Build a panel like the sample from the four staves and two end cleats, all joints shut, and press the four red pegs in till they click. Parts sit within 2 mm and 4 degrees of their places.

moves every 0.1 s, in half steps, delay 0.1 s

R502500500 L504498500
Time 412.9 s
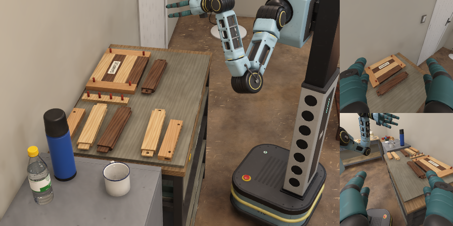C537 R567733784456530415413511549112t519434631i519566631m481566631r481434631e656758829 L517708692438538569575504566112t519566631i519434631m481434631r481566631e576755628

B500503502
B500510508
R502498498 B501520516
B501529523
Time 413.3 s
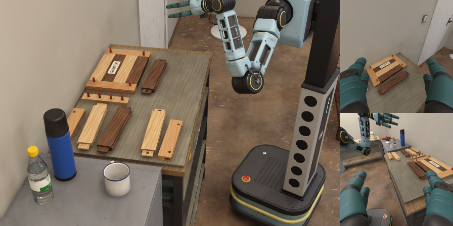C537 R564733780458530414412511547112t519434631i519566631m481566631r481434631e651758826 L516708687436538567573504568112t519566631i519434631m481434631r481566631e576755623

L494504488 B500538530
B500546537
B500552542
B500557545
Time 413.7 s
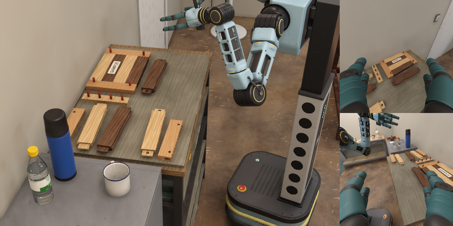C537 R547733754468530410408511537112t519434631i519566631m481566631r481434631e629758810 L509708655429538560566504575112t519566631i519434631m481434631r481566631e576755600

B500560547
B500561549
B499561549
B499560548
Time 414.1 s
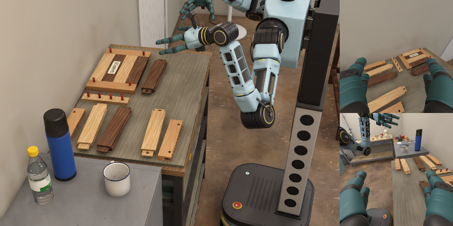C537 R529733716481530407403511523112t519434631i519566631m481566631r481434631e602758783 L505708613421538549554503584112t519566631i519434631m481434631r481566631e580755568

B500556545
B500551541
B500545535
B500537529
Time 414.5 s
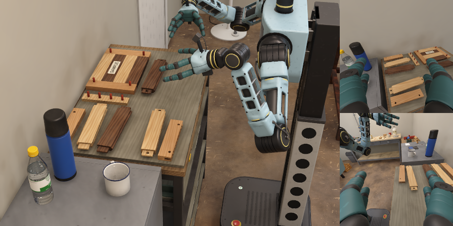C537 R520733684492530405401511512112t519434631i519566631m481566631r481434631e587758763 L508708579416538540544503590112t519566631i519434631m481434631r481566631e586755547

B501528523
B501519516
B500510508
R502500506 B501505505
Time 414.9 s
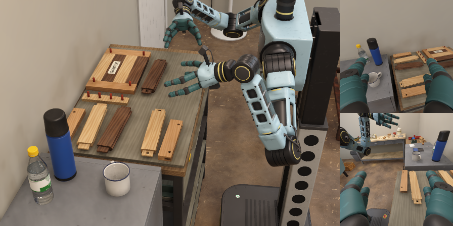C537 R516733667498530405401511506112t519434631i519566631m481566631r481434631e576758748 L510708562414538535539503592112t519566631i519434631m481434631r481566631e591755531

B505510509
B511521518
B516531528
B520540536
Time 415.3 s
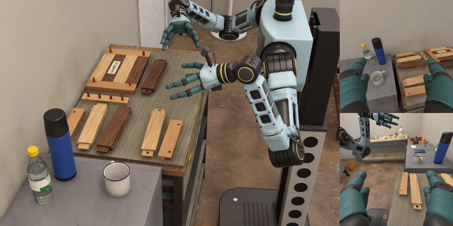C537 R512733660501529404401510502112t519434631i519566631m481566631r481434631e570758741 L511707555413538531535504594112t519566631i519434631m481434631r481566631e592755526

B523548542
B525554547
B526557551
B527559554
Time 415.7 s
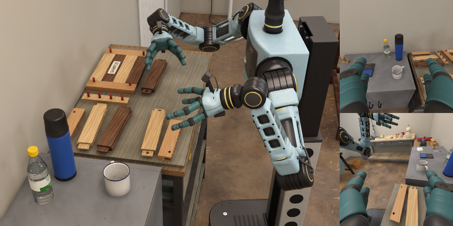C537 R496733618516530406401511487112t519434631i519566631m481566631r481434631e540758707 L511708514409538517520504598112t519566631i519434631m481434631r481566631e597755498

B527560554
B527559552
B526555549
B523550545
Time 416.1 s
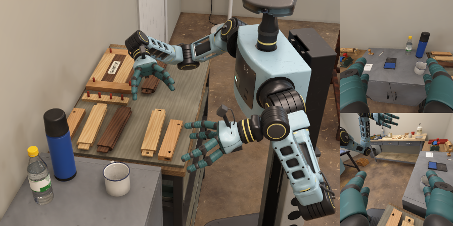C537 R488733580529530409404511473112t519434631i519566631m481566631r481434631e522758679 L518708478408538505506503600112t519566631i519434631m481434631r481566631e603755478

B520544539
B517536532
B513526524
B508516515
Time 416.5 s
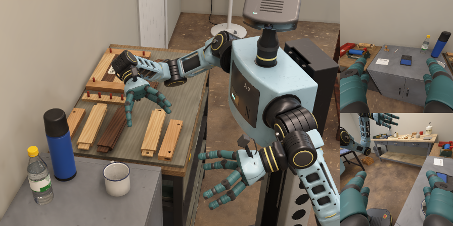C537 R486733548539530413408511463112t519434631i519566631m481566631r481434631e507758649 L527708451407538494495503600112t519566631i519434631m481434631r481566631e612755459

B504507506
hold
hold
hold
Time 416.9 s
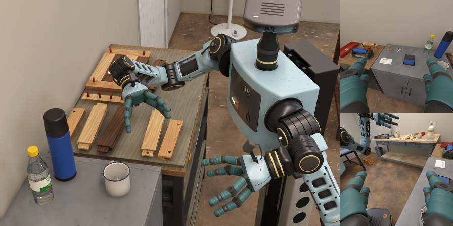C537 R486733544540530414409511461112t519434631i519566631m481566631r481434631e505758642 L528708448408538493494504600112t519566631i519434631m481434631r481566631e615755455

hold
hold
hold
hold
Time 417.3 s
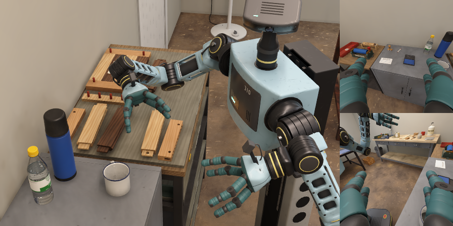C537 R486733544540530414408511461112t519434631i519566631m481566631r481434631e504758641 L528708447408538493494503600112t519566631i519434631m481434631r481566631e615755455

hold
R490510518502502502500t500512500i500488500m500488500r500512500
R477522537506506504500
R460536561510510506500t500511500i500489500m500489500r500511500
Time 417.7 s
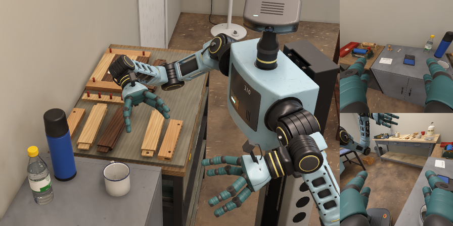C537 R485734545540531414408511462105t519440632i519561632m481561632r481439632e505758642 L528708447408538493494504600112t519566631i519434631m481434631r481566631e615755455

R446548581514514508500t500510499i500490499m500490499r500510499
R438558596516516510500t500510500i500490500m500490500r500510500
R433562602518516510500t500504501i500494501m500494501r500506501
R431564604518516510500t500516500i500476499m500476499r500524499
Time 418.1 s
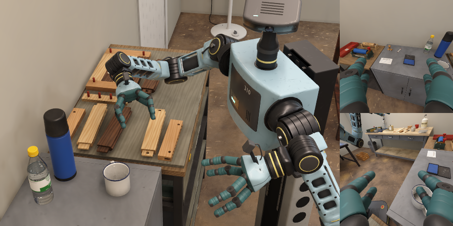C537 R475743560530540413405509471078t519454631i519547632m481547632r481453632e510756652 L528708447408538493494504600112t519566631i519434631m481434631r481566631e615755455

R431564604518518510500t500503500i500495500m500495500r500505500
R431566604520518509500t500516498i500477497m500477497r500523497
R431566604520518509500t500495499i500508499m500508499r500492499
R429566604520518509500
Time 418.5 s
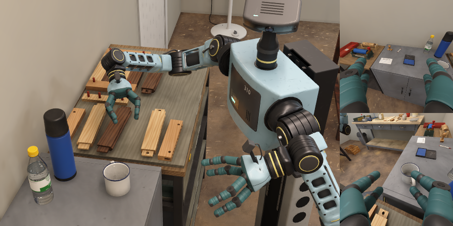C537 R464753575521549415402507480053t519464631i519533631m481533631r481467631e513753659 L528708447408538493494504600112t519566631i519434631m481434631r481566631e615755455

R429566604522518507500t500491500
R429566602522518507500
R429566602522520505500
R429566602522520505500i500501500m500501500r500499500
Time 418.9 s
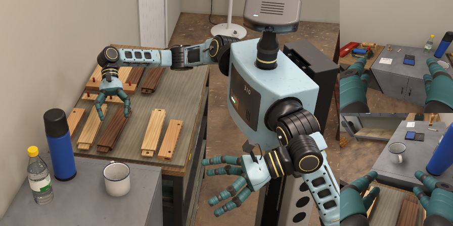C537 R452764591510559420401505491071t519456631i519544631m481544631r481456631e515750663 L528708447408538493494504600112t519566631i519434631m481434631r481566631e615755455

R429566604522520505500
R427566602522520505500
R427566602522520505500
R428564598522520503500
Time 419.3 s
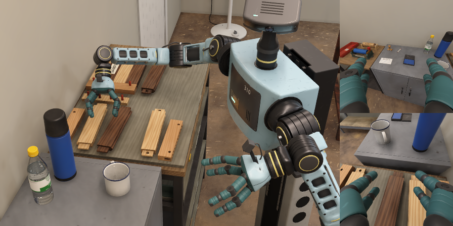C537 R438776610499568427400502503072t519456631i519544631m481544631r481456631e513748664 L528708448408538493494504600112t519566631i519434631m481434631r481566631e615755455

R434562594520518503500
R446550577518516502500
R459538559514512502500
R475522535
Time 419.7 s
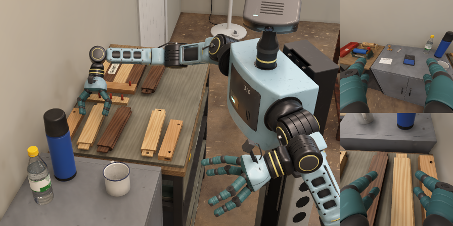C537 R429785623493574433401501512072t519456631i519544631m481544631r481456631e510746661 L528708448408538493494504600112t519566631i519434631m481434631r481566631e615755455

R488510516506504502500
hold
hold
hold
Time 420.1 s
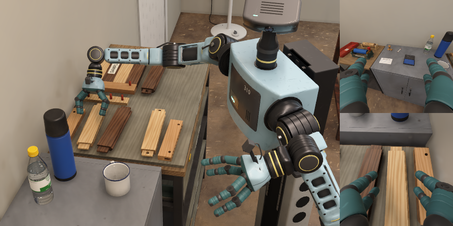C537 R427787626491576436401500514072t519456631i519544631m481544631r481456631e508746660 L528708448408538493494504600112t519566631i519434631m481434631r481566631e615755455

hold
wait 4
R502512492
R500526484
R500546480
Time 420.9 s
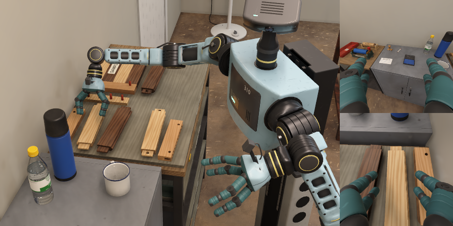C537 R426788626491577436401500514072t519456631i519544631m481544631r481456631e508746660 L528708448408538493494504600112t519566631i519434631m481434631r481566631e615755455

R500556480
R500554486
R502546492
R502528498
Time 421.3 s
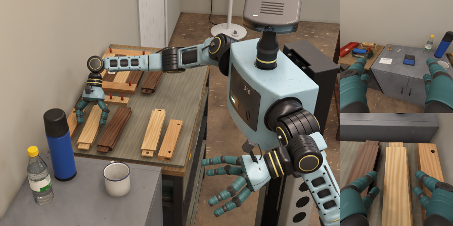C537 R426797623491577436401500514072t519456631i519544631m481544631r481456631e507749656 L528708447408538493494504600112t519566631i519434631m481434631r481566631e615755455

R502514500
hold
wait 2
Rt500511500i500488500m500488500r500512500
Rt500509500i500487500m500487500r500513500
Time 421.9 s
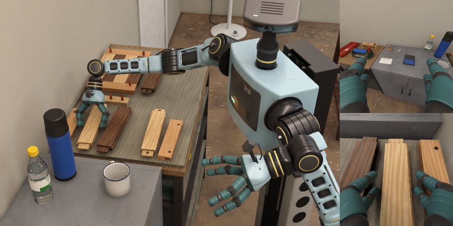C537 R426799622491577436401500514072t519456631i519544631m481544631r481456631e507750655 L528708447408538493494504600112t519566631i519434631m481434631r481566631e615755455

Rt500504500i500496500m500496500r500504500
Rt500504500i500496500m500502500r500504500
Rt500513498i500482497m500481497r500520497
Rt500525493i500463488m500462488r500538488
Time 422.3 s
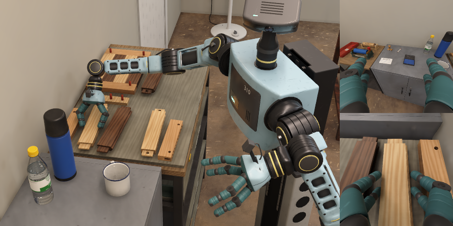C537 R426799622491577436401500514056t519464631i519536631m481538631r481463631e507750655 L528708448408538493494504600112t519566631i519434631m481434631r481566631e615755455

Rt500530489i500456479m500451479r500547479
Rt500492502i500512502m500496500r500501500
Rm500495500
hold
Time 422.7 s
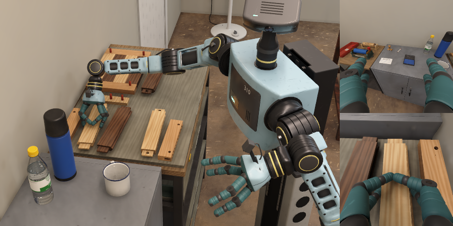C537 R426799622491577436401500514000t519488625i519502621m481536631r481467631e507750655 L528708448408538493494504600112t519566631i519434631m481434631r481566631e615755455

Ri500516503m500493500r500503500
Rm500493500
Rm500492499r500505499
Rr500506499
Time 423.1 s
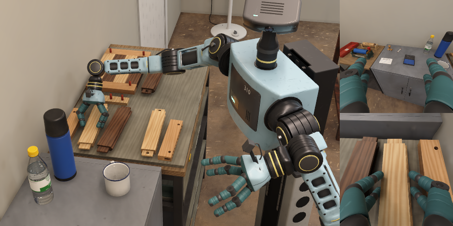C537 R426799622491577436401500514048t519468631i519532631m481535632r481463631e507750655 L528708448408538493494504600112t519566631i519434631m481434631r481566631e615755455

Rm500492499r500507499
Rm500492499r500508499
Rm500492499r500509499
Rm500491499r500510499
R502496500r500511499
R502476500m500490499r500512499
R504454500
R512430498r500513499
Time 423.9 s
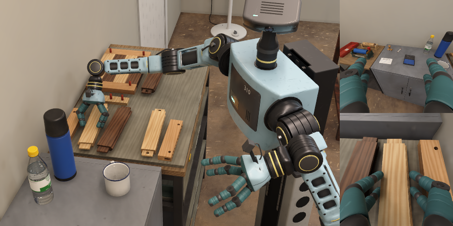C537 R426799622491577436401500514049t519468631i519532631m481535631r481464631e507750656 L528708448408538493494504600112t519566631i519434631m481434631r481566631e615755455

R524420495m500488498
R542430495r500513499e535480549
R558452493m500487498r500513498
R566474490498502500500r500514498
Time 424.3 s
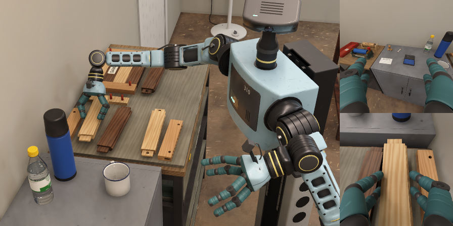C537 R429787622491577437401500514049t519468631i519532631m481535632r481465631e510747661 L528708448408538493494504600112t519566631i519434631m481434631r481566631e615755455

R568488490498504500500m500486497
R562496498498512500500m500485497r500515498
R552498507500520500500
R536498519500532498500m500484497
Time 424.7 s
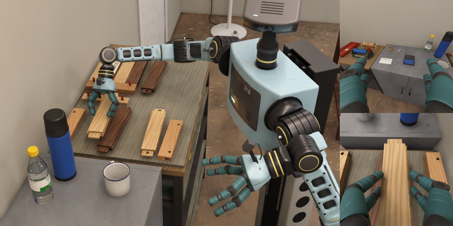C537 R440784621487577437402499519049t519468631i519532631m481535631r481465631e523744672 L528708448408538493494504600112t519566631i519434631m481434631r481566631e615755455

R521498529500540498500r500516497
R511498536498546500500
R507498540500550500500m500483497r500517497
R507498540500550500500
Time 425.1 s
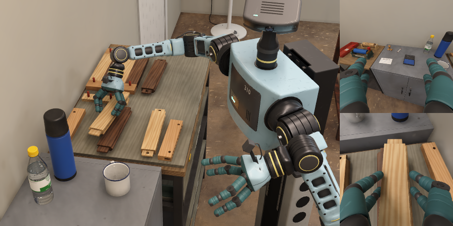C537 R443784625476577440407500537049t519468631i519532631m481535631r481465631e530742676 L528708448408538493494504600112t519566631i519434631m481434631r481566631e615755455

R507498540500550500500m500482497r500518497
R509498542500552500500
R511498542500552500500m500481496
R511498544500552500500m500480496r500519496
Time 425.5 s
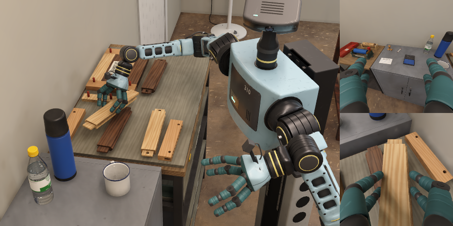C537 R443784631460577450422500562049t519468631i519532631m481535631r481465631e539744678 L528708448408538493494504600112t519566631i519434631m481434631r481566631e615755455

R513498544500550500500
R515498544500550500500
R517498544500550500500m500479496r500520496
R517498544502552500500
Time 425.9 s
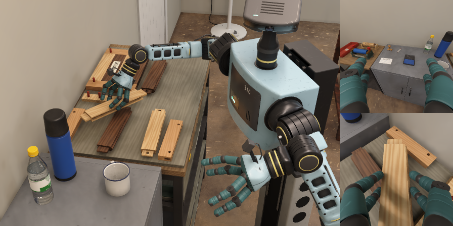C537 R445784640446577465446500584049t519468631i519532631m481535631r481466631e550748677 L528708448408538493494504600112t519566631i519434631m481434631r481566631e615755455

R519498546502552500500m500478495
R521498545500552500500r500521495
R523498547500550500500m500477495
R525498547500550502500e534518485
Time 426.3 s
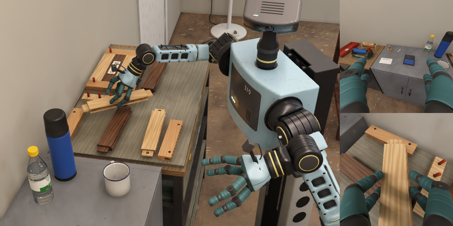C537 R448784648438577482472500596049t519468631i519532631m481535631r481466631e556752675 L528708448408538493494504600112t519566631i519434631m481434631r481566631e615755455

R527498547500552500500m500476495r500522495e532516485
R529498547500552500500
R531498549500552500500m500475494
R533500551502552500500
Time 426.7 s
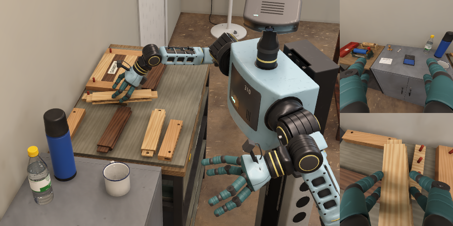C537 R451784655436577498497500600049t519468631i519532631m481535631r481466631e560754673 L528708448408538493494504600112t519566631i519434631m481434631r481566631e615755455

R535498551502550500500m500474494r500523495
R537498551502550500500
R539498551500550500500m500473494e518516484
R541500553500552500500m500473493e516514486
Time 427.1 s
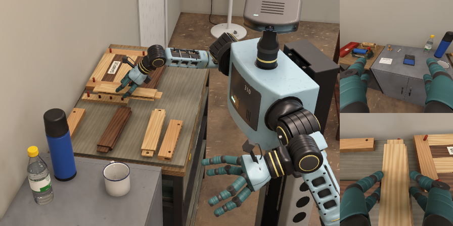C537 R458784665438576519529500596049t519468631i519532631m481535631r481466631e565758669 L528708448408538493494504600112t519566631i519434631m481434631r481566631e615755455

R545500553500552500500r500524494
R547500555500552498500m500472493
R549500555500552498500r500525494
R551500555500552498500e510512486
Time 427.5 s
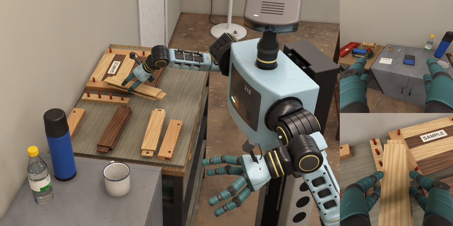C537 R464784673445576534553500585049t519468631i519532631m481535631r481466631e567760667 L528708448408538493494504600112t519566631i519434631m481434631r481566631e615755455

R553500555500550500500m500471492
R553498557502550500500r500526494
R555500557500552498500m500470492
R557498557500552498500e504510488
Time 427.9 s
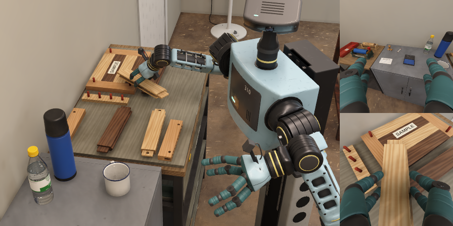C537 R473784682457576548575501566049t519468631i519532631m481535631r481466631e570763664 L528708448408538493494504600112t519566631i519434631m481434631r481566631e615755455

R559500557500552498500m500469491e504508490
R559500559500550498500r500527493e502514484
R561500558500550498500e495526470
R563500558500552500500m500468491e489534462
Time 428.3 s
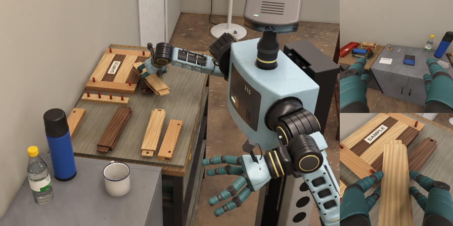C537 R484784693475577559592500539049t519468631i519532631m481535631r481466631e570766660 L528708448408538493494504600112t519566631i519434631m481434631r481566631e615755455

R565500558500552500500r500528493e481540454
R565500558502552498500e473544451
R565500558500550498500m500467490e463544447
R565500556500550498500r500529493e455540449
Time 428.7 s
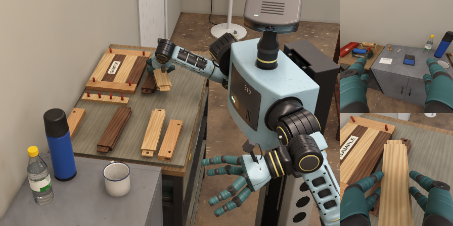C537 R495784703493576564599501510049t519468631i519532631m481535631r481466631e567772652 L528708448408538493494504600112t519566631i519434631m481434631r481566631e615755455

R563504554500548498500e451534451
R555518547500542498500m500466490e455530455
R545534537500534498500r500530492e461526455
R529548523500522498500m500466489e471524453
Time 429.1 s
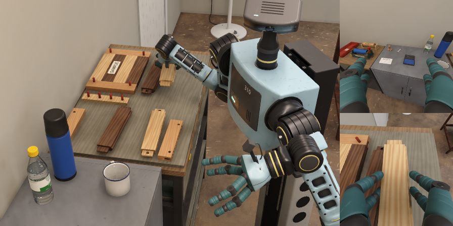C537 R505785712510577564599500484049t519468631i519532631m481534631r481465631e560778645 L528708448408538493494504600112t519566631i519434631m481434631r481566631e615755455

R514552512m500466489e477520451
R504540504r500531492e485514464
Rm500465489
Rr500532491
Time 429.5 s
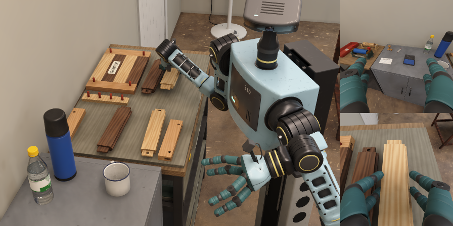C537 R508793714515576563597500477049t519468631i519532631m481534631r481465631e557780638 L528708448408538493494504600112t519566631i519434631m481434631r481566631e615755455

R500502500m500465488
hold
Rm500464488r500533491
R498506496496500502500
R494516490492502502500r500533490
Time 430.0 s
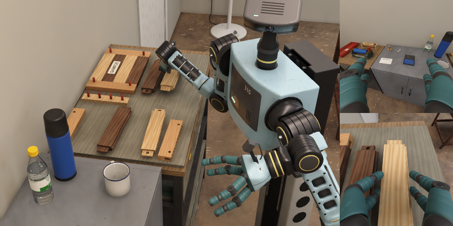C537 R508794714515577562597500477049t519468631i519532631m481534631r481465631e556780638 L528708448408538493494504600112t519566631i519434631m481434631r481566631e615755455

R492526486490504504500r500534490
R492532488m500463487
R496528492494502502500
R500518496r500535489
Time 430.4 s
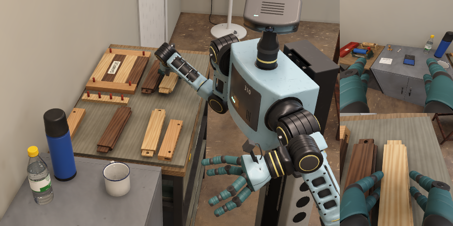C537 R506798712515579559597500475049t519468631i519532631m481534631r481465631e555781637 L528708448408538493494504600112t519566631i519434631m481434631r481566631e615755455

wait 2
Rr500536489
hold
Rt500493500i500506500m500468489r500531491
Rt500490500i500510500m500472492r500526493
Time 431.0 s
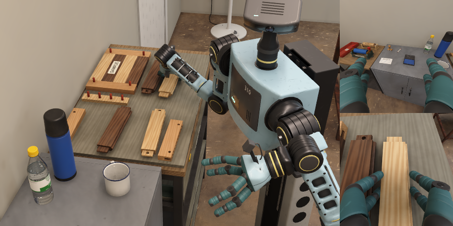C537 R506799712515580558597500475049t519468631i519533631m481534631r481465631e555781636 L528708447408538493494504600112t519566631i519434631m481434631r481566631e615755455

Rm500473492r500525494
Rm500475493r500524494
Rm500476494r500523495
Rm500477494r500521495
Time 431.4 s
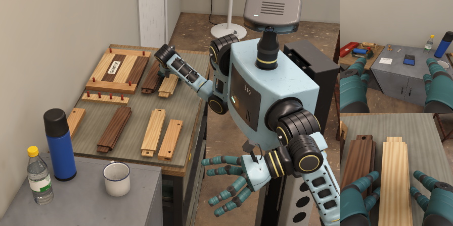C537 R506799712515580558597500475067t519458631i519542631m481534631r481465631e555781636 L528708447408538493494504600112t519566631i519434631m481434631r481566631e615755455

Rm500479495r500520496
Rm500480495r500519496
Rm500482496r500517497
Rm500483496r500516497
Rm500484497r500515497
Rm500486497r500514498
Rm500487497r500512498
Rm500489498r500511498
Rm500490498r500510498
Rm500491499r500509499
Rm500493499r500507499
Rm500494499r500506499
Rm500495500r500505500
Rm500496500r500503500
Rm500498500r500502500
Rm500499500r500501500
Rm500500501r500501500
Rm500501500r500499500
Rm500502500r500498500
Rm500503500r500498500
